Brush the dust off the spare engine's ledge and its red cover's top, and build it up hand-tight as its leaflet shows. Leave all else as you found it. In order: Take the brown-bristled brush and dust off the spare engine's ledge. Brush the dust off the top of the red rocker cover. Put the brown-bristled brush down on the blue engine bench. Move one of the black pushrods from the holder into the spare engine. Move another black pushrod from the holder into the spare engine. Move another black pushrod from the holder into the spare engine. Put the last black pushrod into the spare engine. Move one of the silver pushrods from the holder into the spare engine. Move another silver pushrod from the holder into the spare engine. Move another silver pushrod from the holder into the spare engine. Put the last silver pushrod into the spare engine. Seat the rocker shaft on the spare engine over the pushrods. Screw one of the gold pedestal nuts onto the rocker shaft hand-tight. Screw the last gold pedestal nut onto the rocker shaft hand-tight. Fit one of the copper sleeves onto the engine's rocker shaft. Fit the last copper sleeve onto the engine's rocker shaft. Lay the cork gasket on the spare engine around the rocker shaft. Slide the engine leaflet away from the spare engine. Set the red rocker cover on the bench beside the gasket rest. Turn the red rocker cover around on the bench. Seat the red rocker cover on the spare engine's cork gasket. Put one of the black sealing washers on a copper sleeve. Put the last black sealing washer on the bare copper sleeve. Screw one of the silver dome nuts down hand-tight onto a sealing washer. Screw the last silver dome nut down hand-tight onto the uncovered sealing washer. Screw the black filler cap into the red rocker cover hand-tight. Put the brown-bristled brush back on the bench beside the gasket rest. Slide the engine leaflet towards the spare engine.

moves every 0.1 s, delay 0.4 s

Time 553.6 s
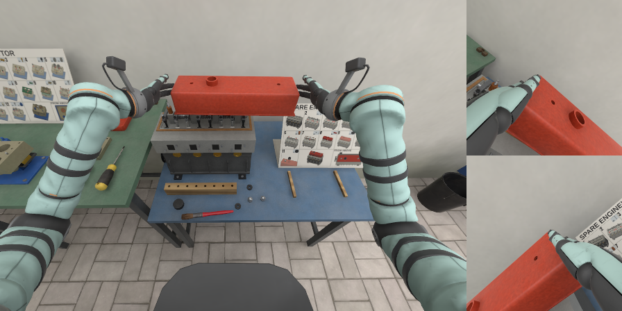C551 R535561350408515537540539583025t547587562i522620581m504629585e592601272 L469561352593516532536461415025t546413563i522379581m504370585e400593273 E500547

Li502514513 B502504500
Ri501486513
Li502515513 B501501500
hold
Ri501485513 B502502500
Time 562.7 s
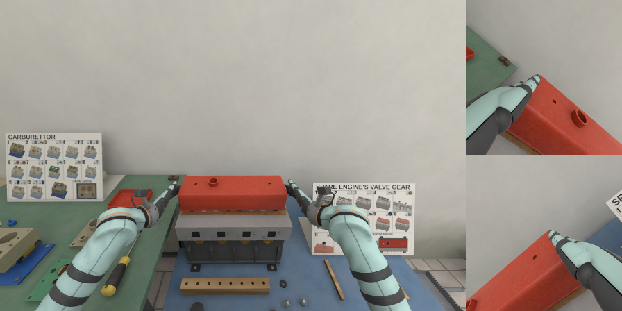C531 R534596347408516535538536585025t547587562i522621581m504629585e586622253 L467597347592516536539466415025t546413563i521380581m504371586e405617253 E501527

R486502499
Ri496490510 L515502498i496512511
hold
R486502499
Ri497489510 Li496513512
Ri497490509
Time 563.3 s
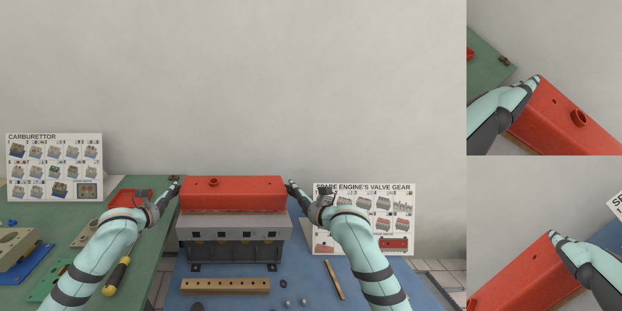C531 R534596347408516534538536585025t547587562i522620581m504629586e586622253 L468597347592516536539466415025t546413563i522379581m504371585e406618254 E501527

Rm494471520 L515502499
R487502500 L516502500
R487502501i497490510 Li497513512
R486502501 L514502500
R484502500m494471520 L513502499
R484503499 L513503498m494529520
R484503498 L513503497
